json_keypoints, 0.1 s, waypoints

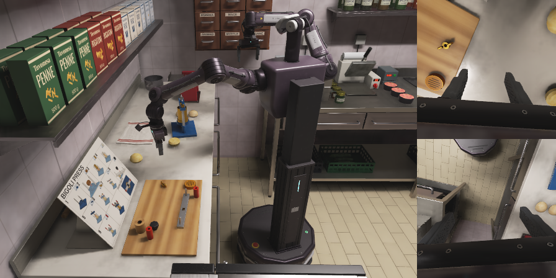R 439 73 430, 0 0 -100, 0 100 0, 110. L 7 716 159, 1 0 -100, 100 6 1, 61. Base. Camera -1294 823 973, 83 -23 -51, -28 -96 -2
{"right": {"points": [438.8, 73.6, 550.2, 438.6, 8.4, 430.2, 438.6, 138.4, 430.1]}, "left": {"points": [5.5, 715.9, 279.2, 47.2, 718.7, 159.6, -34.1, 713.6, 158.9]}, "base": [0.0, 0.0, 0.000]}

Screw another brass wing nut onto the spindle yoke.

{"right": {"points": [439.1, 73.9, 550.2, 439.0, 8.8, 430.3, 439.1, 138.8, 430.2]}, "left": {"points": [-22.9, 718.0, 270.4, 18.1, 726.1, 150.8, -61.9, 710.8, 150.0]}, "base": [-0.3, 0.5, 0.000]}
